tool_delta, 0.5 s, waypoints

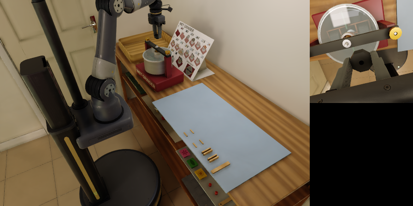R -21 509 1226, 0 100 0, 55 0 -83, 36. Base. Camera 841, -5 65 76, 100 7 0

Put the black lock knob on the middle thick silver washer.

R516461512501500492464 B500500500
